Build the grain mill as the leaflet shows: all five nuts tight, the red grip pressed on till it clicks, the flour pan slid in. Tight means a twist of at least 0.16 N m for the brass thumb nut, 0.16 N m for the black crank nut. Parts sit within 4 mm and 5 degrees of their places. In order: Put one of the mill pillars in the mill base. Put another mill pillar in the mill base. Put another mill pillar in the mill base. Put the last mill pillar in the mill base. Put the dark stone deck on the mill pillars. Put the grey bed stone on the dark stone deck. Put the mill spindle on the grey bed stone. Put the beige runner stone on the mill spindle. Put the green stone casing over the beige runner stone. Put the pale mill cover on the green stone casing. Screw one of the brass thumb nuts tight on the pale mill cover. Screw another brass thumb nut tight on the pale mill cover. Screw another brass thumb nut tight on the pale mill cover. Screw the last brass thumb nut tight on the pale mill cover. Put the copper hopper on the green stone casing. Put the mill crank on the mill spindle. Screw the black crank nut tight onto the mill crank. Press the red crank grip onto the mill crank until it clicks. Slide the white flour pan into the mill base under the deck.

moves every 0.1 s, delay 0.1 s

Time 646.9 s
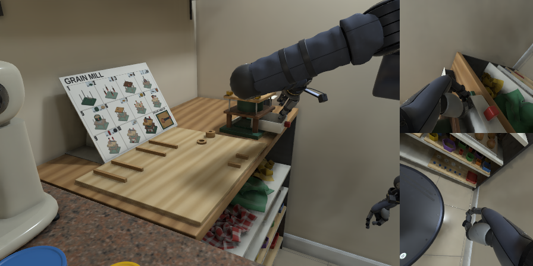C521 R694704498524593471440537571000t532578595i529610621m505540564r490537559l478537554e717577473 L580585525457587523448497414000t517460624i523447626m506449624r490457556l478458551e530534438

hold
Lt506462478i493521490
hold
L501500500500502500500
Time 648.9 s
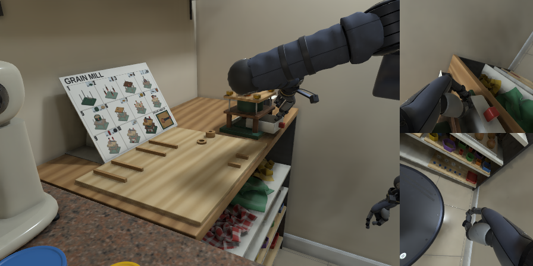C521 R694704498524593472440537571000t532578595i529610621m505540564r490537559l478537554e717577473 L577587526459588524439494421000t517460624i524448626m508449624r490457556l478458551e529531437

hold
Lt504471486i495516493m498510495
Lt501490496i498506498m499504498
Lt500501500i501499500m500499500
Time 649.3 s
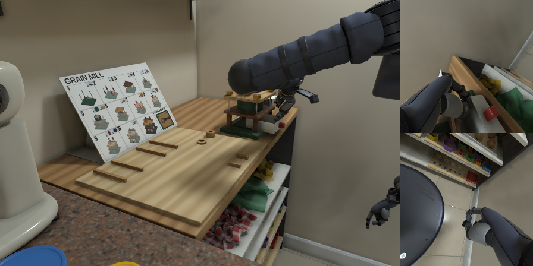C521 R694704498524593471440537571000t532578595i529610621m505540564r490537559l478537554e717577473 L577587526459588524439494421000t517460624i522447626m508448624r490457556l478458551e529531437

Lt500502500i502498500m500498500
Lt500503500i501495501m500497500
Lt500503500i500495500m500496500
Lt499512500i500484500m500488500r500500503l501502502
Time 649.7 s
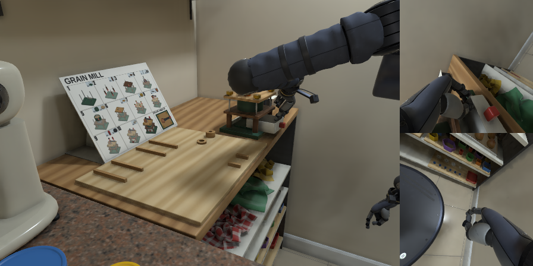C521 R694704498524593471440537571000t532578595i529610621m505540564r490537559l478537554e717577473 L577587526459588524439494421004t517463624i524444627m508446624r490457556l478458551e529531437

Lt498509500i499490499m499489501r500501504l500501502
Lr500502507l501502506
Lr500501504l500501503
Lr500499504
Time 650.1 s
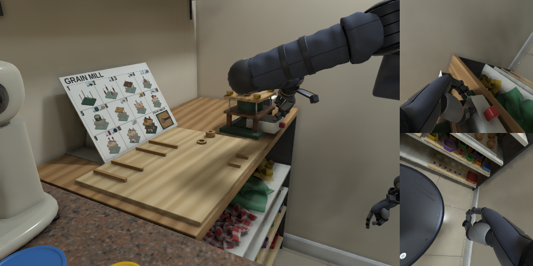C521 R694704498524593471440537571000t532578595i529610621m505540564r490537559l478537554e717577473 L577587526459588524439494421024t515473624i524433626m507435625r490459561l479460555e529531438

Li500501499r500500502l500501503
Lr500500502l501501503
hold
Lr500501501
Lr500501501l500499501
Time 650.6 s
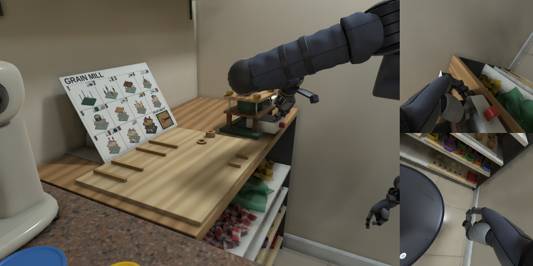C521 R694704498524593471440537571000t532578595i529610621m505540564r490537559l478537554e717577473 L577587526459588524439494421024t515473624i523434625m507434625r490459565l479461559e529531438

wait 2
L501499499r500500501
L504494497
L507488495
L510483493e498493503
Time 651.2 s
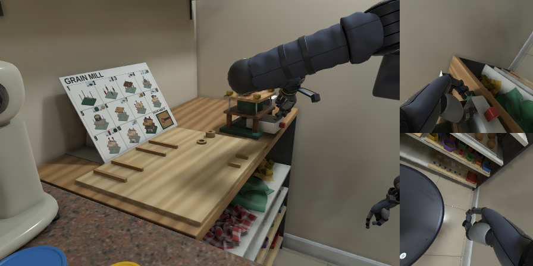C521 R694704498524593471440537571000t532578595i529610621m505540564r490537559l478537554e717577473 L579585525459588524439494421024t515473624i523434625m507434625r490460566l479461560e529531438

L512480491e498491504
L514478490e498491505
L515477490e499492506
L513481491e500493506
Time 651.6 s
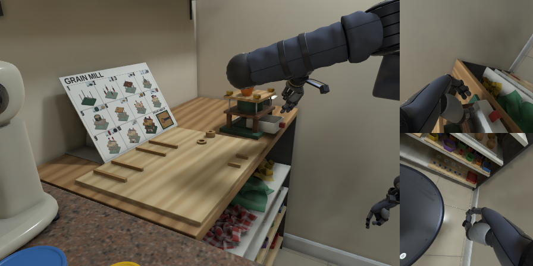C521 R694704498524593472440537571000t532578595i529610621m505540564r490537559l478537554e717577473 L584576522459588525439494421024t515473624i523434625m507434625r490460566l479461560e528527439

L509487493
L505494496
hold
hold
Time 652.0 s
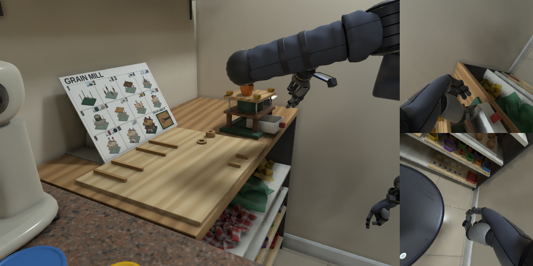C521 R694704498524593471440537571000t532578595i529610621m505540564r490537559l478537554e717577473 L587572519459588524439494421024t515473624i523434625m507434625r490460566l479461560e528525441

hold
Lt504498500i501495501m500498500
Lt527487498i502476501m500488503r500501504l500501501
Lt546467485i503451493m500455502r498491534l499500516
Lt547450469i502436478m499436493r494449554l493479540
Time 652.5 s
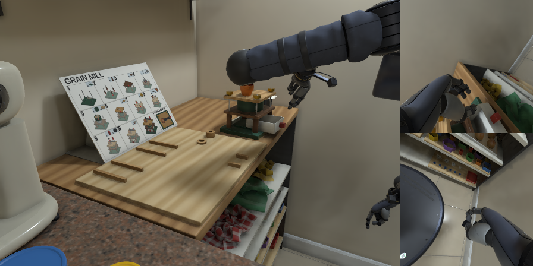C521 R694704498524593472440537571000t532578595i529610621m505540564r490537559l478537554e717577473 L587572519459588524439494421029t531467624i525420627m507427627r490460569l479461561e528525441

Lt523442457i501450475m497430475r493405533l482435537
Lt496452462i500471479r494405498l481419510
L500499500t486469475r498441476l486438487
Lt490487490i500497497m500496496l496475484
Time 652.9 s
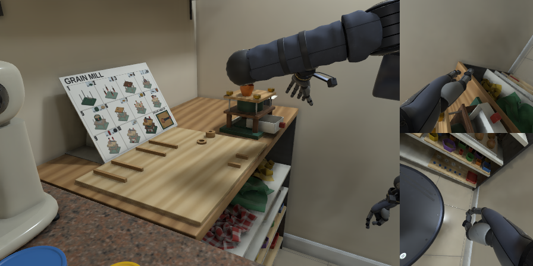C521 R694704498524593472440537571000t532578595i529610621m505540564r490537559l478537554e717577473 L587572519459588524439494421033t564404579i527360601m504351607r483366608l460392598e528525441

Lt496501504i501507507m500525517r500505504l500496496
Lt494512514i502518515m501580517r503554522l503521513
Lt486519518i502524518m501606478r506598499l512565510
Lt478520515i502518512m501581442r507592457l517581477
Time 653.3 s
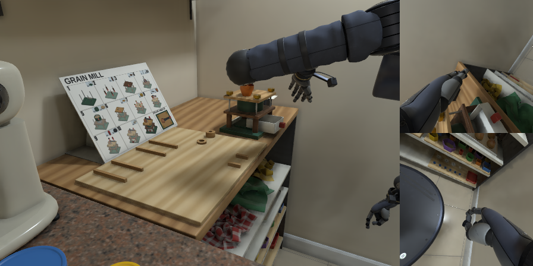C521 R694704498524593472440537571000t532578595i529610621m505540564r490537559l478537554e717577473 L587572519459588524439494421013t556401580i528366607m504379623r483371611l460384592e528525441

Lt482514509i501511506r505553442l514558452
Lt489506501i500509504l508520457
Lt496502499m500499493l503501484
Lt499502501m500499497r500499494l501499495
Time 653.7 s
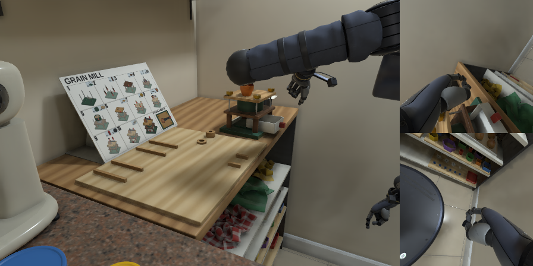C521 R694704498524593472440537571000t532578595i529610621m505540564r490537559l478537554e717577473 L587572519459588524439494421000t533420594i529387620m505460566r490464564l478463557e528525441

L500497500501499501500t500502501r500499495
L500490499502498502500m500500499
L499486497504496504500
L497488493506494507500
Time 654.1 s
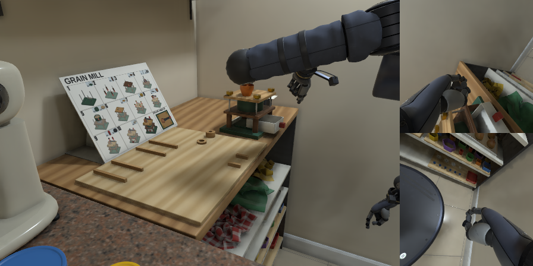C521 R694704498524593471440537571000t532578595i529610621m505540564r490537559l478537554e717577473 L587570519458587525441494420000t533421595i529390621m505459564r490463559l478463554e528525441

L494500487507492509500
L490517479507490509500
L490525472507490510500
L493521467508492511500
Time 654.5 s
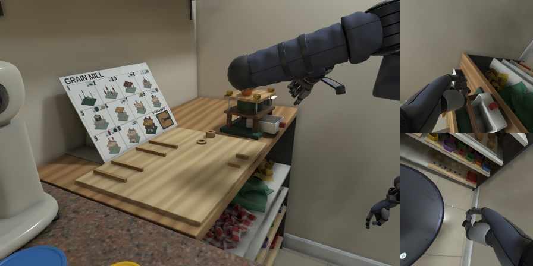C521 R694704498524593471440537571000t532578595i529610621m505540564r490537559l478537554e717577473 L584570514445579528451496413000t533422595i529390621m505460564r490463558l478463554e528529440

L494514464508494512500e505519486
L492508463507494513500e502514487
L491508468507495513500
L491514477506496512500
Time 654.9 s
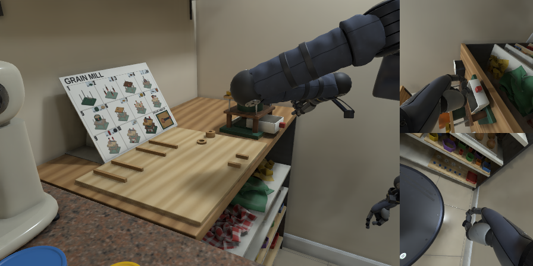C521 R694704498524593472440537571000t532578595i529610621m505540564r490537559l478537554e717577473 L580576497428563530462499408000t533422595i529390621m505460564r490463558l478463554e530537433

L493518486504496510500
L497517493503497507500
L500512498501498504500
L501506500500499502500
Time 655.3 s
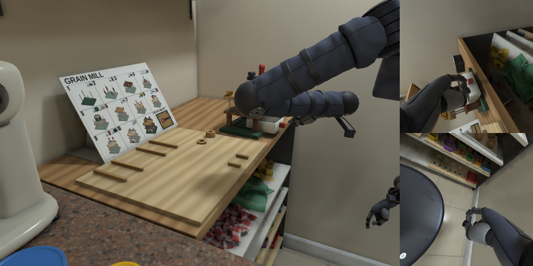C521 R694704498524593472440537571000t532578595i529610621m505540564r490537559l478537554e717577472 L577582491419551530466501406000t533422595i529390621m505460564r490463558l478463554e532543429

hold
hold
hold
L498505502
L496510504
